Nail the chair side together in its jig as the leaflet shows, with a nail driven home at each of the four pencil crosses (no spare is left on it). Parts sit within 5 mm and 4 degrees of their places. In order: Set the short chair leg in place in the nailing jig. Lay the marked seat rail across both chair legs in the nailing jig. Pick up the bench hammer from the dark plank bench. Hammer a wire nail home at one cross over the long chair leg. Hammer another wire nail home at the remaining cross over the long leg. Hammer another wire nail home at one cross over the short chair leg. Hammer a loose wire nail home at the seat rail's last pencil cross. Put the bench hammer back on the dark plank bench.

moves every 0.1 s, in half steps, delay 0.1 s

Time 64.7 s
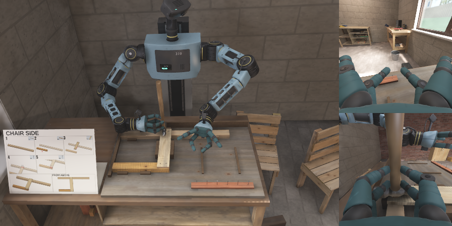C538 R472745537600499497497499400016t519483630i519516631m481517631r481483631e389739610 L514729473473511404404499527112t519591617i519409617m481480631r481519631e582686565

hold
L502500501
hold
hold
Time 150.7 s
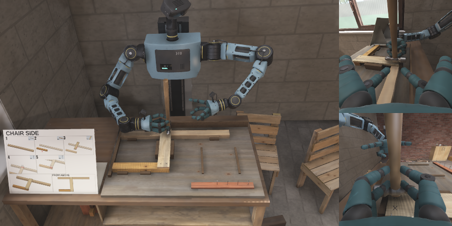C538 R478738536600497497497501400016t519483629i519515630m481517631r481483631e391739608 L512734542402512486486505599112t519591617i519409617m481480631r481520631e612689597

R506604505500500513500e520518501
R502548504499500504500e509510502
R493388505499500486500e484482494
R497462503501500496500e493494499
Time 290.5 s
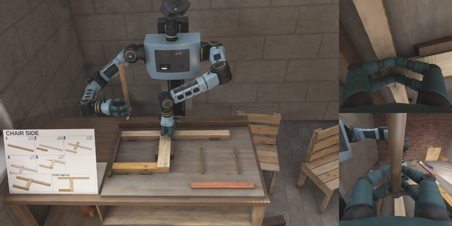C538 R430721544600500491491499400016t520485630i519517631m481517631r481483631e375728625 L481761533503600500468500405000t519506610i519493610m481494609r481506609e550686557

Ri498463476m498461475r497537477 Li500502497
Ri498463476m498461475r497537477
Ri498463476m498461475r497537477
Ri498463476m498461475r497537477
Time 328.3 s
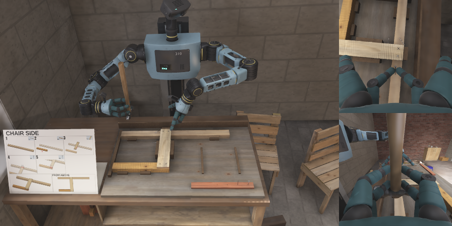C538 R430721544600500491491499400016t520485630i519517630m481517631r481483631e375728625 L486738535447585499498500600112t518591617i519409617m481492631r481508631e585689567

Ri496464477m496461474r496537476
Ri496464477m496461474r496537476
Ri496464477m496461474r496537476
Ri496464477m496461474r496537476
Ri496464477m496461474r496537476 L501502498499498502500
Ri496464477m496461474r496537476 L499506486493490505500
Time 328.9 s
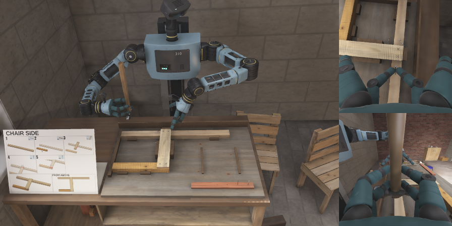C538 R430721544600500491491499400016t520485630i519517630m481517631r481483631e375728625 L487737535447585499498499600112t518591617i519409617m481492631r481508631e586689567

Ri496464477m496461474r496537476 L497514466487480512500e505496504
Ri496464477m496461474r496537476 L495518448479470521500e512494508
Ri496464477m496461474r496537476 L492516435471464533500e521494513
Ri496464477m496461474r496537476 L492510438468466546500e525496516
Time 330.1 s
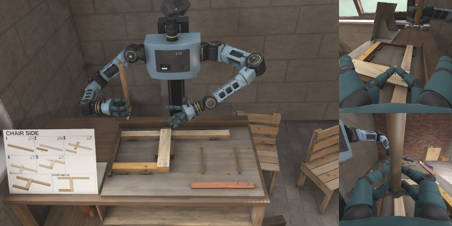C538 R430721544600500491491499400016t520485630i519517630m481517631r481483631e375728625 L482737534405525480480503598112t518591617i519409617m481492631r481508631e596688575

Ri496464477m496461474r496537476
Ri496464477m496461474r496537476
Ri496464477m496461474r496537476
Ri496464477m496461474r496537476
Ri496464477m496461474r496537476
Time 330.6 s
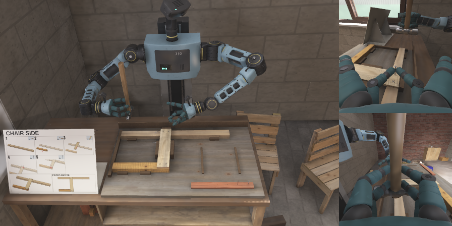C538 R430721544600500491491499400016t520485630i519517630m481517631r481483631e375729625 L483736538403521486485500599112t518591617i519409617m481492631r481508631e597688575

Ri496464477m496461474r496537476
Ri496464477m496461474r496537476
Ri496464477m496461474r496537476
Ri496464477m496461474r496537476
Ri496464477m496461474r496537476
Ri496464477m496461474r496537476
Ri496464477m496461474r496537476
Ri496464477m496461474r496537476
Ri496464477m496461474r496537476
R507498501i496464477m496461474r496537476 L499502502
R516498500i496464477m496461474r496537476 L494506500
R535500496i496464477m496461474r496537476 L486516501
R553502493500498500500i496464477m496461474r496537476 L477526499
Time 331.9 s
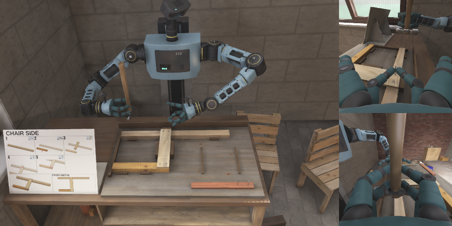C538 R431721544600500491491499400016t520485630i519517630m481517631r481483631e376729625 L482737538403521486485500599112t518591617i519409617m481492631r481508631e596688575

R572502490500496500500i496464477m496461474r496537476 L470534498
R580504490500496500500i496464477m496461474r496537476 L469536497
R583504489500496500500i496464477m496461474r496537476 L470530498
R583504489500496500500i496464477m496461474r496537476 L474522499
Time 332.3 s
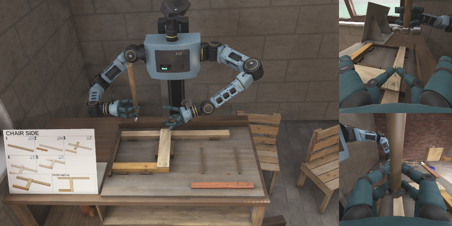C538 R442722542600500493493499400016t520485630i519517630m481517631r481483631e379732621 L477742538403521486486500599112t518591617i519409617m481492631r481508631e592694572

R584504488500496500500i496464477m496461474r496537476 L482514500498500499500
R586504489500496500500t501524488i496464477m496461474r496537476e528514464 L487508500
R583504489i496464477m496461474r496537476
R576502491500498500500i496464477m496461474r496537476
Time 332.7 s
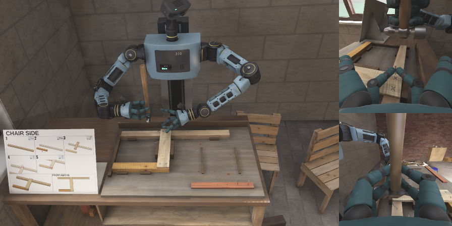C538 R457724539600500495495500400016t520485630i519517630m481517631r481483631e384736615 L473746537403521486486500599112t518591617i519409617m481492631r481508631e589697570

R559502493500498500500i496464477m496461474r496537476
R544500495i496463477m496461474r496537476
Ri496463477m496461474r496537476
R511498502i496463477m496461474r496537476
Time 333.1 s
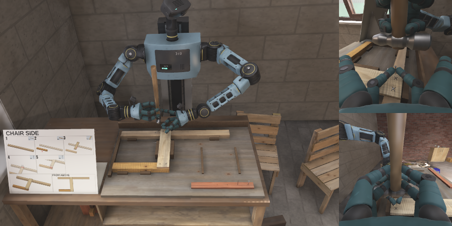C538 R468724537600500497497500400016t520485630i519517631m481517631r481483631e388738611 L473746537403521486486500599112t518591617i519409617m481492631r481508631e589697569

R503498503i496463477m496461474r496537476
Ri496464477m496461474r496537476
Ri496464477m496461474r496537476
Ri496463477m496461474r496537476
Ri496463477m496461474r496537476 L500500503
R503498503i496463477m496461474r496537476 L499502504
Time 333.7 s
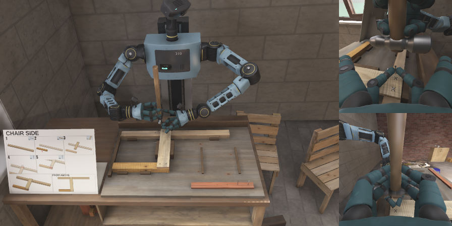C538 R469725537600500497497500400016t520485630i519517631m481517631r481483631e389738610 L473746537403521486486500599112t518591617i519409617m481492631r481508631e589697569

R506500502i496464477m496461474r496537476 L499506504501500498500
R510504503i496464477m496461474r496537476 L500508503501500496500
R511506502i496463477m496461474r496537476 L500510503502500494500
R513506503499500502500i496463477m496461474r496537476 L500508503
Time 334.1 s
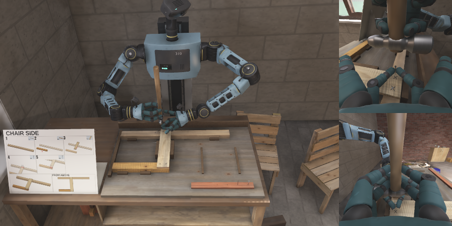C538 R470725537600500497497500400016t520485630i519517631m481517631r481483631e389738610 L473747537404523486486500599112t518591617i519409617m481492631r481508631e588698569

R510504503i496463477m496461474r496537476 L500508506
Ri496463477m497461474r496537476 L502506504
R503500503i496464477m497461474r496537476
Ri496464477m497461474r496537476
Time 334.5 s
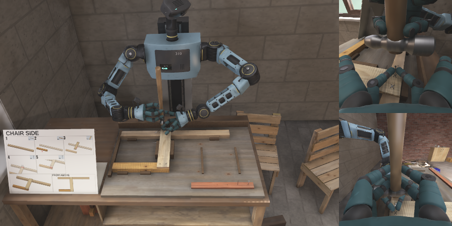C538 R472726537600500497497499400016t520485630i519517631m481517631r481483631e390739610 L473749537404524486486499599112t518591617i519409617m481492631r481508631e588698569

Rt500523489i496463477m497461474r496537476 L499500502
Ri496463477m497461474r497537476
Ri496464477m497461474r497537476 L500500503
Ri496464477m497461474r497537476
Ri497464477m497461474r497537476
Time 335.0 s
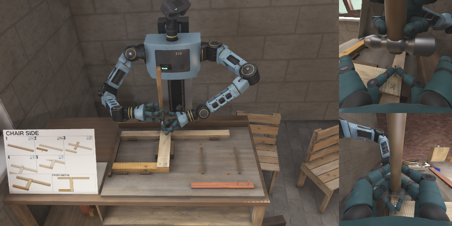C538 R472727537600500497497499400016t520485630i519517631m481517631r481483631e390739610 L473749537404524486486499599112t518591617i519409617m481492631r481508631e588698569

Ri497464477m497461474r497537476
Ri497464477m497461474r497537476
R502504504i497464477m497461474r497537476
R502510507i497464477m497461474r497537476
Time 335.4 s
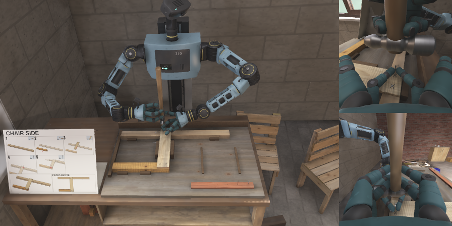C538 R472727537600500497497499400016t520485630i519517630m481517631r481483631e390739610 L473749537404524486486499599112t518591617i519409617m481492631r481508631e588698569

R502512507i497464477m497461474r497537476
R502510507i497464477m497461474r497537476
R502546501i497464477m497461474r497537476
R500592497i497464477m497461474r497537476
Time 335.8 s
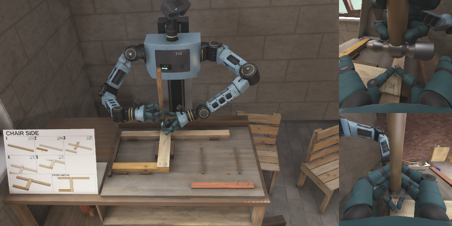C538 R472729538600500497497499400016t520485630i519517630m481517631r481483631e391740611 L473749537404524486486499599112t518591617i519409617m481492631r481508631e588698569

R497550495i497464477m497461474r497537476
R497458495i497464477m497461474r497537476
R498430496i497464477m497461474r497537476e482478482
R498442499i497464477m497461474r497537476
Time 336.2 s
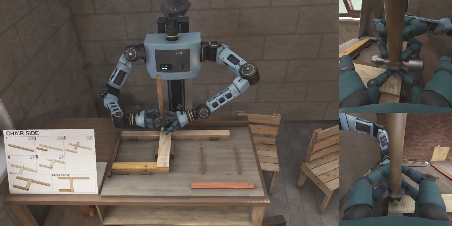C538 R472736537600500497497499400016t520485630i519517630m481517631r481483631e393742611 L473749537404524486486499599112t518591617i519409617m481492631r481508631e588698569

Ri497464477m497461474r497537476
Ri497464477m497461474r497537476
Ri497464477m497461474r497537476
Ri497464477m497461474r497537476
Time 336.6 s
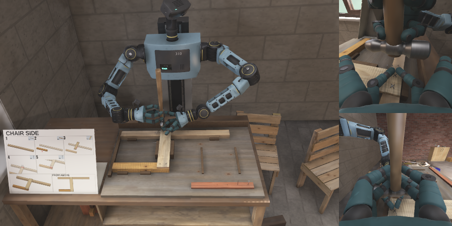C538 R472729536600500497497499400016t520485630i519517630m481517631r481483631e391739610 L473749537404524486486499599112t518591617i519409617m481492631r481508631e588698569

Ri497464477m497461474r497537476
Ri497464477m497461474r497537476
Ri497464477m497461474r497537476
Ri497464477m497461474r497537476
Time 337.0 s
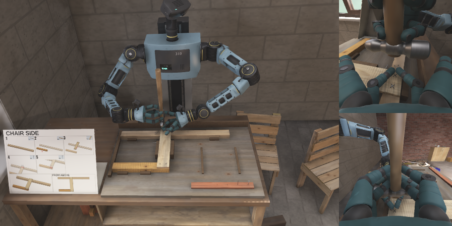C538 R472729536600500497497499400016t520485630i519517630m481517631r481483631e391739610 L473749537404524486486499599112t518591617i519409617m481492631r481508631e588698569

R503498503i497464477m497461474r497537476 L505498504
R504500501i497464477m497461474r497537476 L510498503
R510506501i497464477m497461474r497537476 L525496505
R516512503i497464477m497461474r497537476 L539494507500502500500
R520516504i497464477m497461474r497537476 L553494506499506502500
